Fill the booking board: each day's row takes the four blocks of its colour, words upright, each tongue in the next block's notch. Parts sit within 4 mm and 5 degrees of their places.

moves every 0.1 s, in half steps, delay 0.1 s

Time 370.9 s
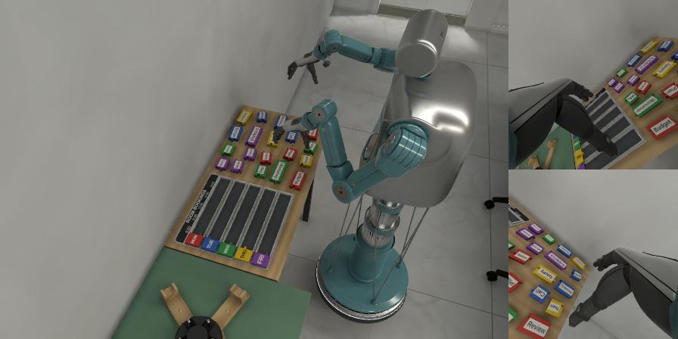C548 R548778634500600500406500534096t515488623i521606624m504606625e636760640 L531777535500600500594500466096t515512623i521394624m504394625e578783487

hold
L491500477
L480500441
L471500416
L468500410
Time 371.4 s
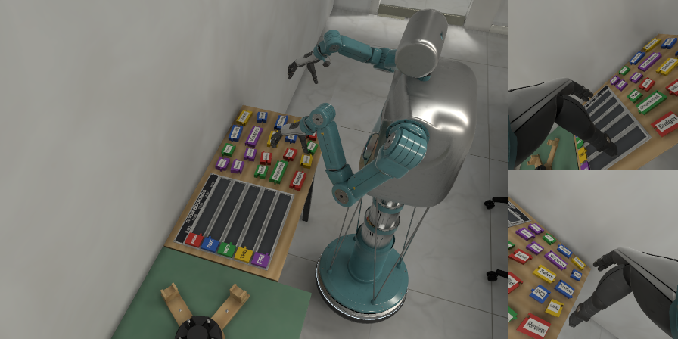C548 R548778634500600500406500534096t515488623i521606624m504606625e636760640 L529777528500600500594500466096t515512623i521394624m504394625e578784483

L468500410e483504429
L470500412e470496402
L468500410e474490400
L468500410e491492421
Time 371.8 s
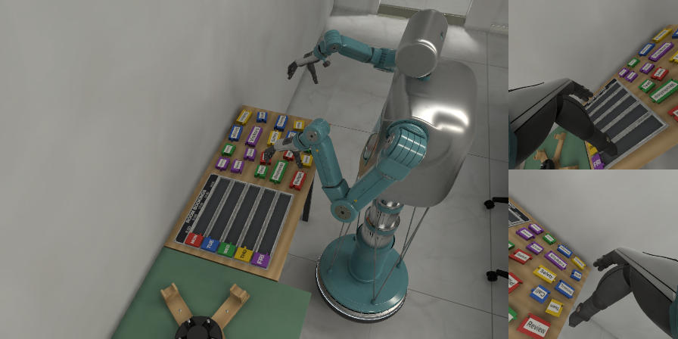C548 R548778634500600500406500534096t515488623i521606624m504606625e636760640 L522777509500600500594500466096t515512623i521394624m504394625e574785468

L478500432
L490500469
hold
hold
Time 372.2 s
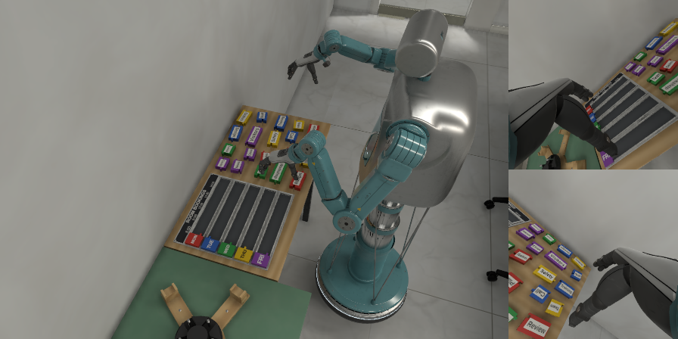C548 R548778634500600500406500534096t515488623i521606624m504606625e636760640 L518777497500600500594500466096t515512623i521394624m504394625e573784456

hold
hold
R500504500
R502512500496496500500e506510494
R508524501494494500500e515520487
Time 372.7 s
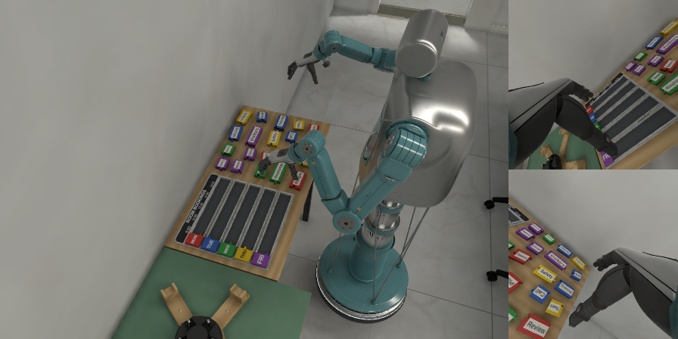C548 R549779634500600499406500533096t515488623i521606624m504606625e637760639 L518777498500600500594500466096t515512623i521394624m504394625e573784456

R512536503492492501500e523528481
R518546507490492503500e532534476
R525558514488492503500e542540469
R535566520488492505500e551542461
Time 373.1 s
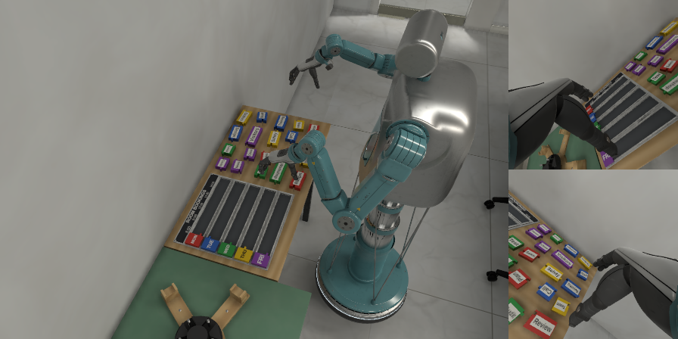C548 R552788635499600492404501527096t515488623i521606624m504606625e643767634 L518777498500600500594500466096t515512623i521394624m504394625e573784457

R548576529488494505500e561540456
R564582536490498505500e571536450
R581588545494504506500e580530447
R599588552498508504500e584524443
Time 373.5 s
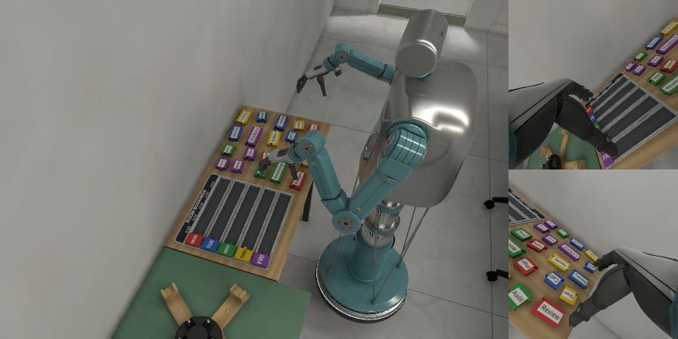C548 R562802640495599484403499525096t515488623i521606624m504606625e653773627 L518777498500600500594500466096t515512623i521394624m504394625e573784457

R615586557502510500500e586516443
R626580560508512499500e584504443
R636570561510514497500e582496445
R639558557512516495500e575490451
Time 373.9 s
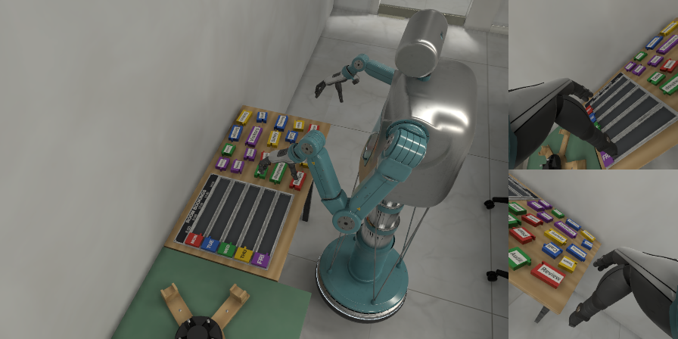C548 R587820653493599487405497532096t515488623i521606624m504606625e671777615 L518777498500600500594500466096t515512623i521394624m504394625e573784457

R633546551515514491500e567486456
R618534542515512491500e554482463
R596522530511510491500e542484471
R569514520508506493500
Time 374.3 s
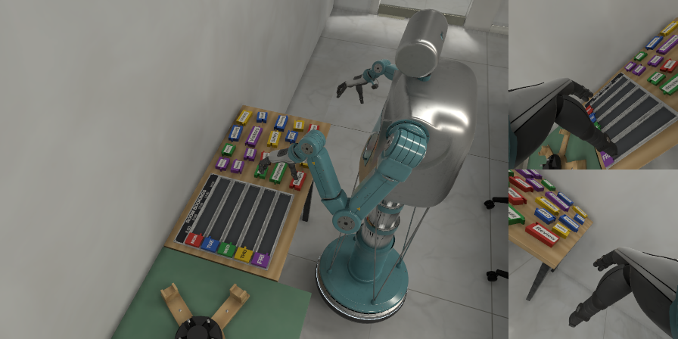C548 R614829663497600497409499541096t515488623i521606624m504606625e685774605 L518777498500600500594500466096t515512623i521394624m504394625e573784457

R537508510
R514502505502502498500
hold
hold
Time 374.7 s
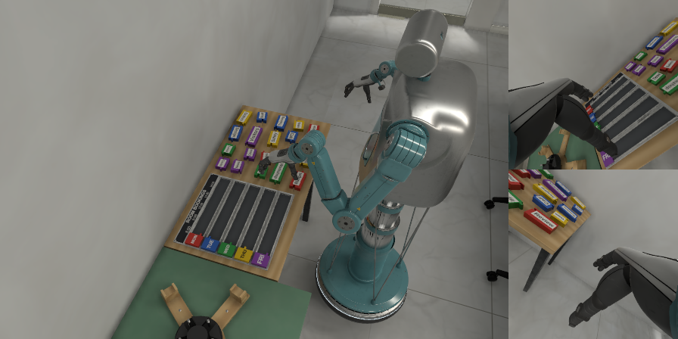C548 R621830665500600500410500543096t515488623i521606624m504606625e689772603 L518777498500600500594500466096t515512623i521394624m504394625e573784457

hold
B502501504
B505505514
B509509528
B514514541
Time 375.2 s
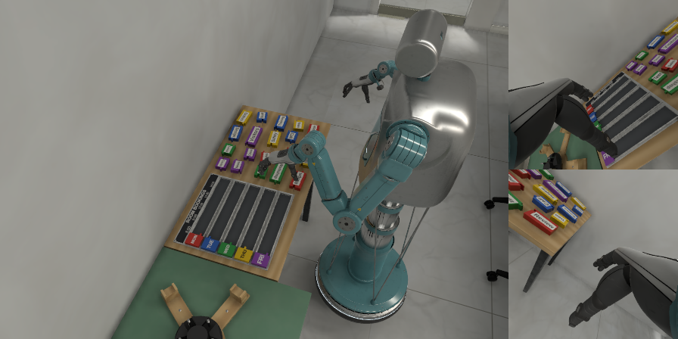C548 R618830665500600500409500542096t515488623i521606624m504606625e687772603 L518777495500600500595500468096t515512623i521394624m504394625e573784455

B518518551
B520521560
B522523568
R500500498 B524524573
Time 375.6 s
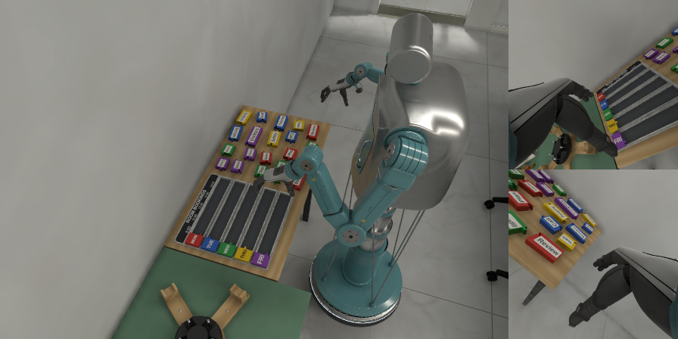C548 R582830654500600500403500525096t515488623i521606624m504606625e657772606 L513777470500600500599500485096t515512623i521394624m504394625e575784438

B525525575
B525526575
B524525572
B522523567
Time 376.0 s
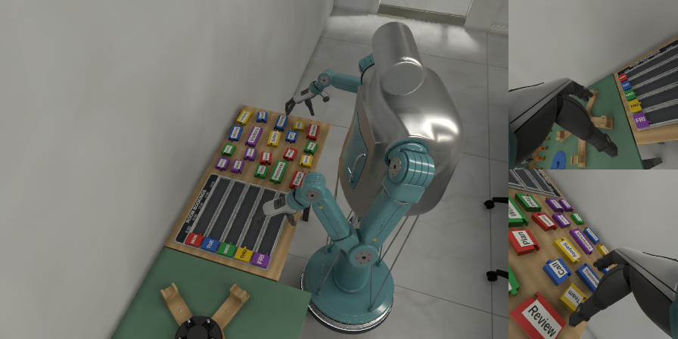C548 R544830635500600500400500506096t515488623i521606624m504606625e631772603 L513777441500600500600500505096t515512623i521394624m504394625e579784424

B520521561
B517518552
B514514541
B510509529
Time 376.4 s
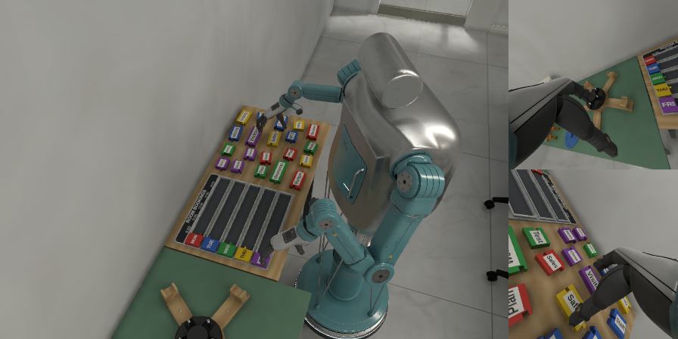C548 R513830610500600500401500487096t515488623i521606624m504606625e604772595 L518777413500600500597500523096t515512623i521394624m504394625e587784409

B506505516
hold
hold
hold
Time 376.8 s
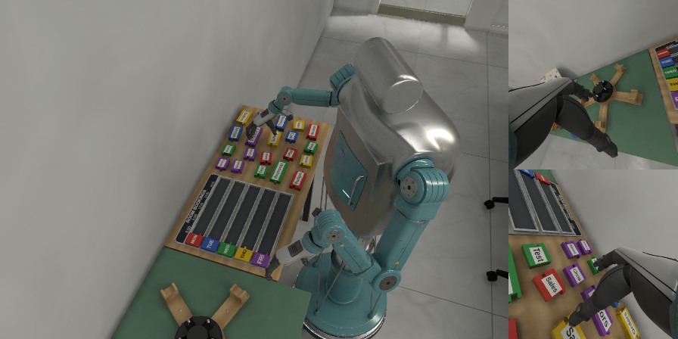C548 R504830601500600500402500481096t515488623i521606624m504606625e596772592 L521777405500600500596500529096t515512623i521394624m504394625e590784405

hold
hold
hold
Ri499500500m500495500
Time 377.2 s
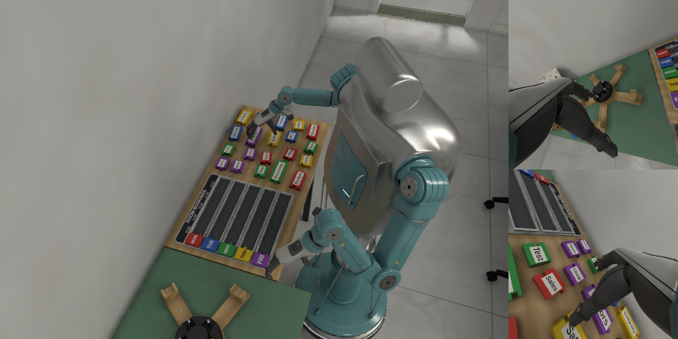C548 R504830602500600500402500481096t515488623i521606624m504606625e596772592 L521777406500600500596500529096t515512623i521394624m504394625e590784405

Ri497500500m500471496
Ri495500500m501446477
Ri495500500m502447460
Rm502468455
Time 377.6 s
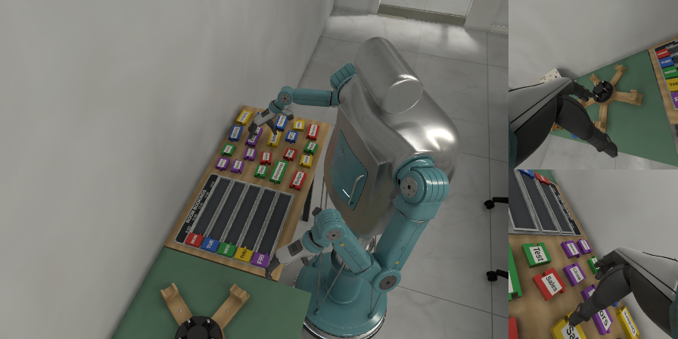C548 R504830602500600500402500481082t515488623i517605624m505564613e596772592 L521777406500600500596500529096t515512623i521394624m504394625e590784405

Rm501489470
hold
Rm500499496
hold
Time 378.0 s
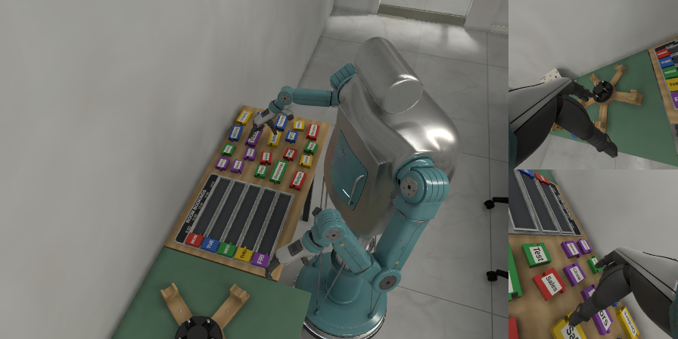C548 R504830602500600500402500481072t515488623i515605624m506544574e596772592 L521777406500600500596500529096t515512623i521394624m504394625e590784405

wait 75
R506504498500486500500t500503501i500492502
R512510497500470500500t500508502i500486502
R522518495500452500500t500511501i500484501
R528522494500436500500t500511501i500488500
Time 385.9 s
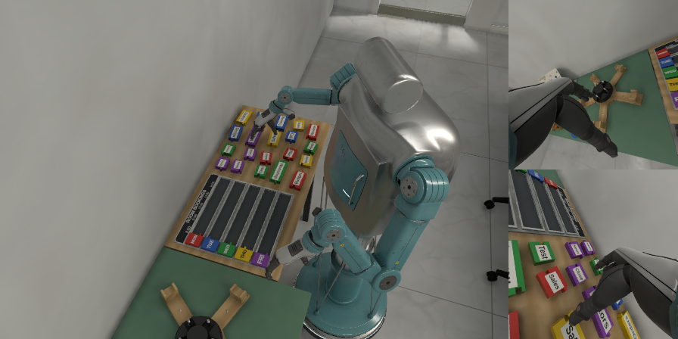C548 R505831601500600500404500471066t515490624i515598625m506544574e596770594 L521777405500600500596500529096t515512623i521394624m504394625e590784405

R532522494500428500500t500510500i500490500
R531520492500426500500t500510500i500495500
R531518492500426500500t500510500i500496500
R531516492500426500500t500508500i500491499m500500499
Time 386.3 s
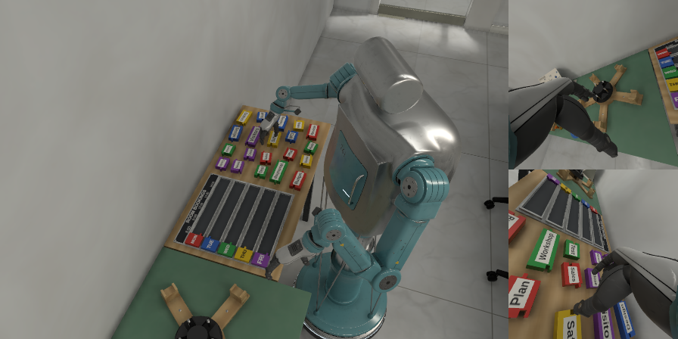C548 R512836600500600500429500430045t515504625i515584626m506544574e591766601 L521777406500600500596500529096t515512623i521394624m504394625e590784405

R532514494500426500500t500499500i500499500m501500500
R533514492500426500500t500501500m500500501
R533514492500426498500m500500501
R531512492502428498500
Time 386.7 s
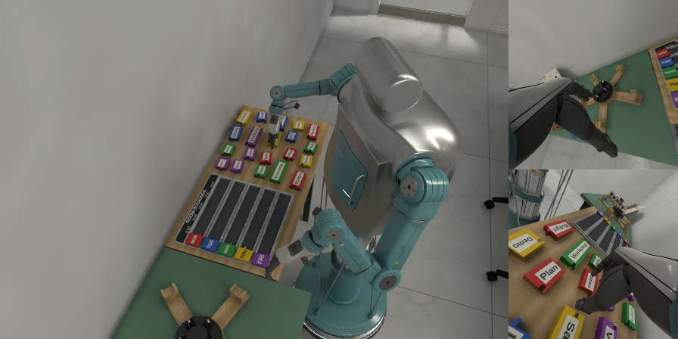C548 R519839598499600500481500402039t515509625i515581625m506543575e581763605 L521777406500600500596500529096t515512623i521394624m504394625e590784405

R530512494502428500500
R533512492500426500500
R531510492500426500500
R531510492500428498500
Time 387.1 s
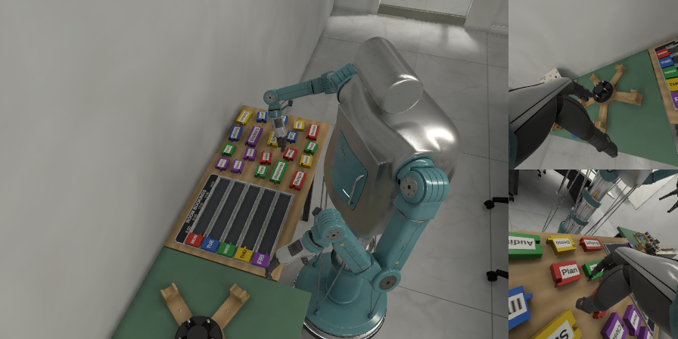C548 R525841596499600500528500404038t515510625i515582626m506544575e576761607 L521777406500600500596500529096t515512623i521394624m504394625e590784405

R533512492500428498500
R531512492500428500500
R528512494500432500500
R526512494500440500500
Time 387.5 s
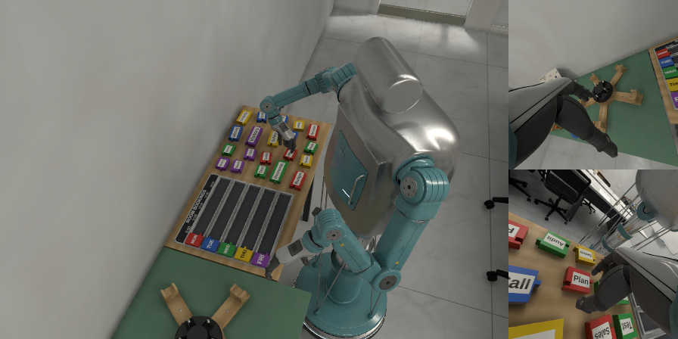C548 R532844595500600500573500431038t515510625i515582626m506544575e571760608 L521777406500600500596500529096t515512623i521394624m504394625e590784405

R518510495500456500500
R512506497500472500500
R506502498
hold
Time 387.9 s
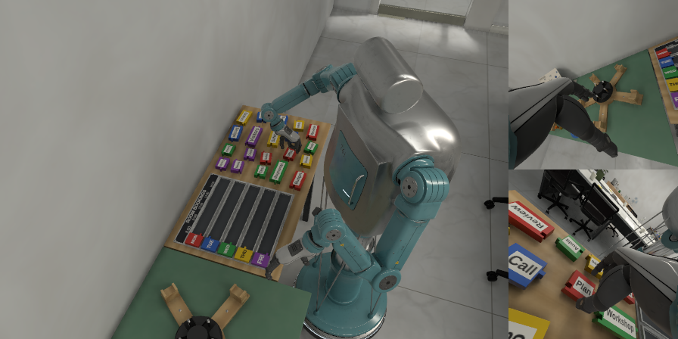C548 R536846594500600500592500460038t515510625i515582626m506544575e569759608 L521777406500600500596500529096t515512623i521394624m504394625e590784405

R500500500500500500500
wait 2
R500512502500500498500
R500522504
R500524504
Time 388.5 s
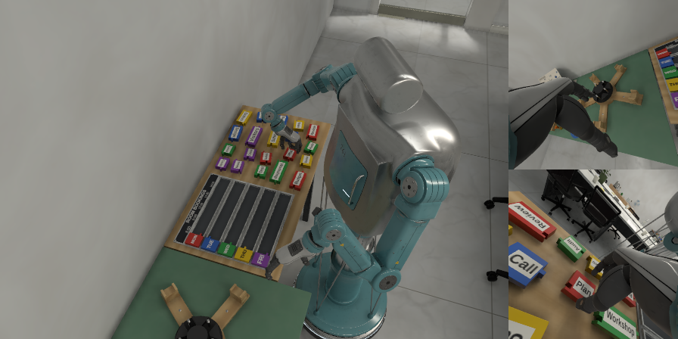C548 R536847594500600500592500461038t515510625i515582626m506544575e568760607 L521777406500600500596500529096t515512623i521394624m504394625e590784405

R500522502
R500520500
R500516500
R500510500
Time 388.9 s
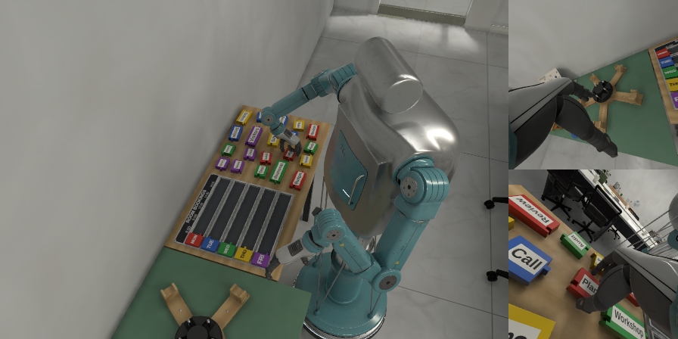C548 R536852594501600500592499461038t515510625i515582626m506544575e567763605 L521777406500600500596500529096t515512623i521394624m504394625e590784405

hold
hold
hold
Rt500504500i500495500
hold
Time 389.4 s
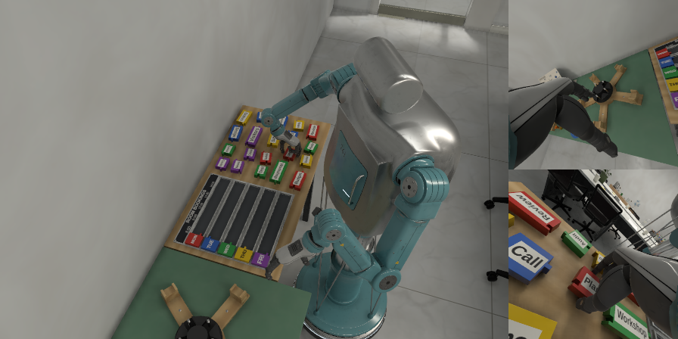C548 R536853594500600500592500461037t515511625i515581626m506544575e567763605 L521777406500600500596500529096t515512623i521394624m504394625e590784405

Rt500504500i500495500
Rt500504500i500495500
Ri500495500
Rt500502499i500497499m500500499
Rt501508499i501492499m500500497
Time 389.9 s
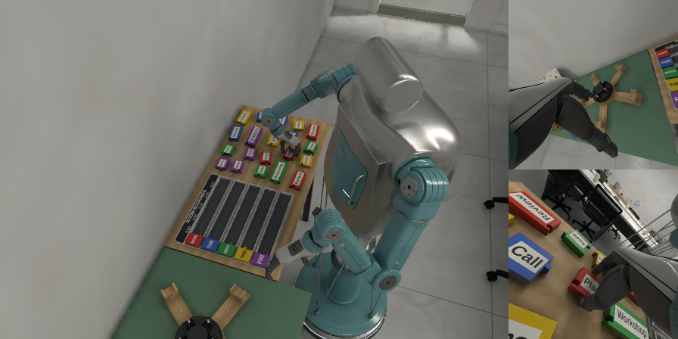C548 R536853594500600500592500461031t515514625i515576626m506544575e567763605 L521777406500600500596500529096t515512623i521394624m504394625e590784405

Rt501514498i502487498
R500488500t501515498i502486498m500500497
R500464500t501517497i501484497m500500497
R492450493500506500500m500500497
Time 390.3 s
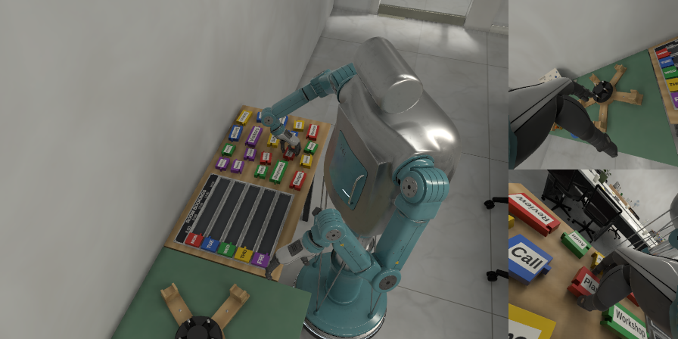C548 R536851594500600500592500461029t515515624i516575625m506544571e567763605 L521777406500600500596500529096t515512623i521394624m504394625e590784405

R483452481500516500500m500500497
R463460460500534500500m500500497
R440466436500554500500
R425472419500568500500m500500497
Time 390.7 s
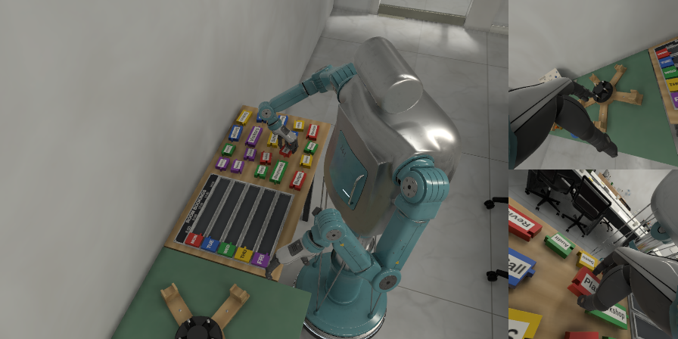C548 R529841587500600501580500441029t516516624i515575625m506544567e567760607 L521777406500600500596500529096t515512623i521394624m504394625e590784405

R421480415500574500500
R421488415500574500500m500500497
R423490415500574500500
R423488415500574502500e497542456
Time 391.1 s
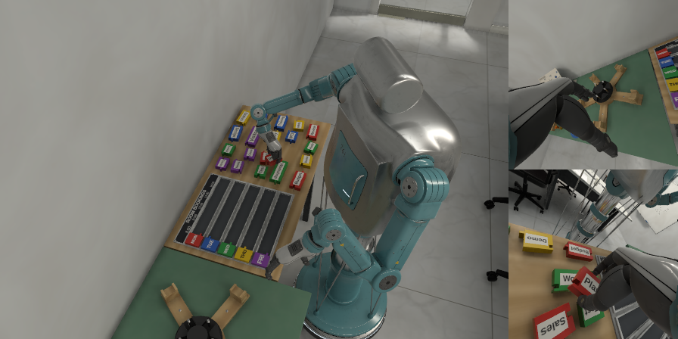C548 R514837571501600501545501411029t516516624i515575625m506544564e565766602 L521777406500600500596500529096t515512623i521394624m504394625e590784405

R421488417500574502500m500501499
R421488417498574502500
R421490417500574502500
R421490415500574502500
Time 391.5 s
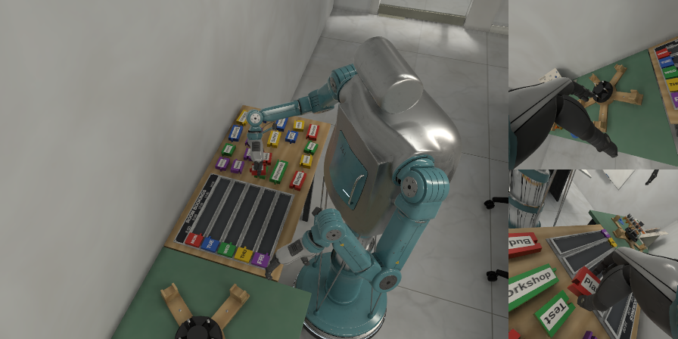C548 R495835551501600501486501401030t516516624i515575625m506545563e563777590 L521777406500600500596500529096t515512623i521394624m504394625e590784405

R423490415500574502500
R423490415500574500500e487542419
R421488415500574500500
R421488413500574502500
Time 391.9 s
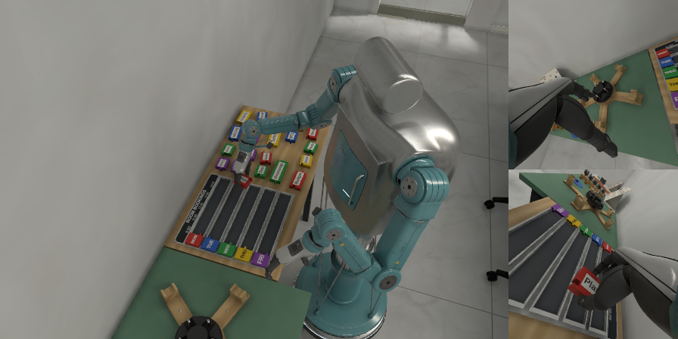C548 R481833536501600500443501418030t516516624i515575625m506545563e561783579 L521777406500600500596500529096t515512623i521394624m504394625e590784405

R421488415502574502500
R423490415502574502500t500516498e461510391
R421490415502574502500e446496406
R421490415502574502500e433482414
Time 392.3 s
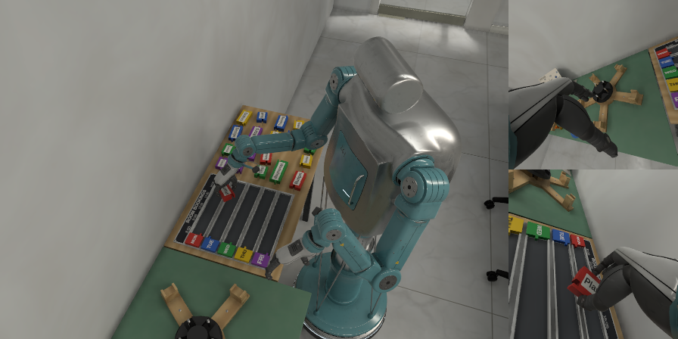C548 R464830518501600500409501459030t515516624i515575625m506545563e554788556 L521777405500600500596500529096t515512623i521394624m504394625e590784405

R421490415502574500500e422466411
R425490417502570500500e413450412
R431492425502566502500e411436416
R446492442502554502500e425432425
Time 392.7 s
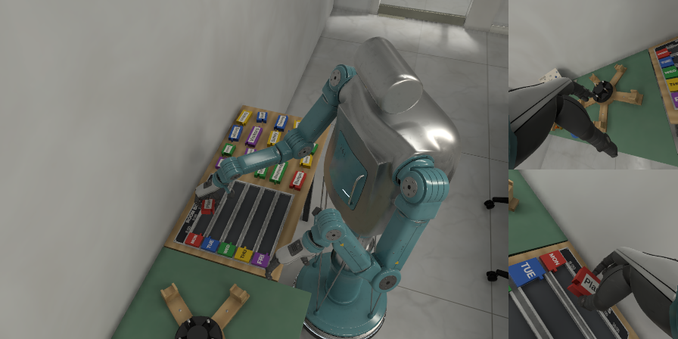C548 R448828500501600499400501509030t515516624i515575625m506545563e537781538 L521777405500600500596500529096t515512623i521394624m504394625e590784405

R462494461502536502500e445438444
R479496479500520502500e466460468
R490498493500510500500e485482487
Re496496498
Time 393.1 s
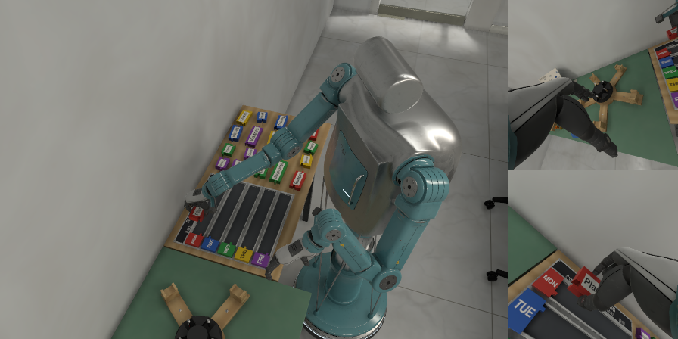C548 R441827493500600500406500533030t515516624i515575625m506545563e525768525 L521777406500600500596500529096t515512623i521394624m504394625e590784405

R500500500500500500500
hold
hold
hold
hold
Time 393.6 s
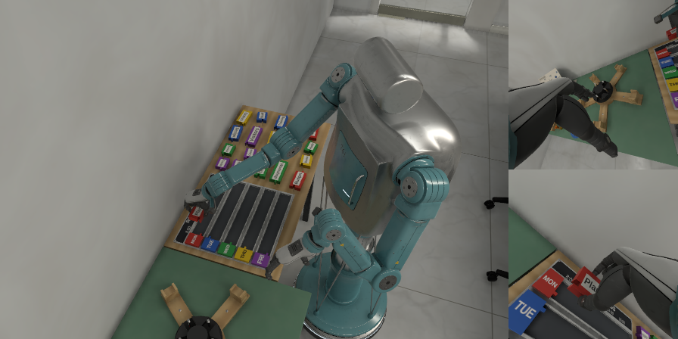C548 R441827493500600500406500533030t515516624i515575625m506545563e524768525 L521777406500600500596500529096t515512623i521394624m504394625e590784405

R500500502
hold
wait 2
R500506500 L500506500
R500520500e507522492 L500518500e500516494
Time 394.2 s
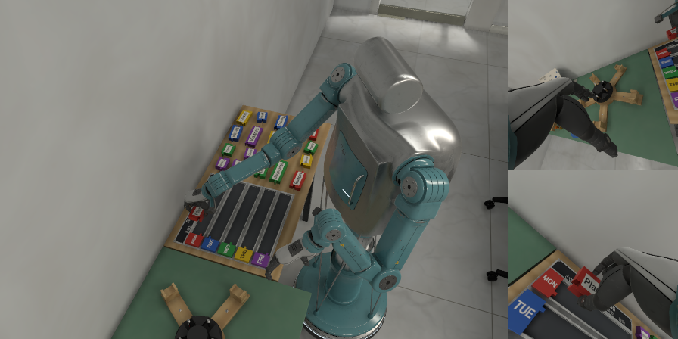C548 R441827493500600500406500533030t515516624i515575625m506545563e525768526 L521777406500600500596500529096t515512623i521394624m504394625e590784405

R500536498e509544489 L500536500e501534490
R502552500e509556489 L498550500e501546490
R500552500e507552488 L498552500e507546492
R500548500e507550490 L500548500e505544492
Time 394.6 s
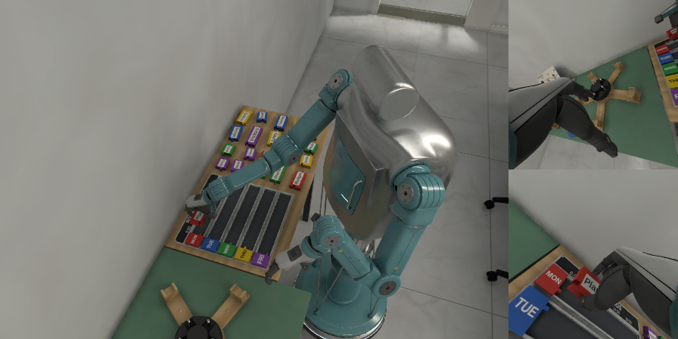C548 R441837493500600500406500533030t515516624i515575625m506545563e526778523 L521787406500600500596500529096t515512623i521394624m504394625e591792404

R500538500e507552490 L502540500e499542490
R500524500e509550491 L502526500e487534489
R500508500e507528492 L500508500e489516491
hold
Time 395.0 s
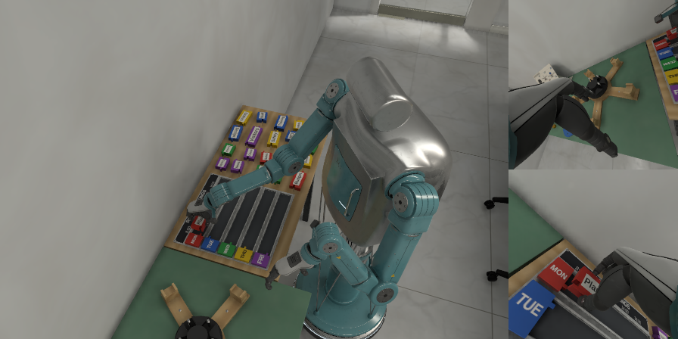C548 R441843493500600500406500533030t515516624i515575625m506545563e527786522 L521793406500600500596500529096t515512623i521394624m504394625e590798402

hold
hold
hold
hold
R500504498
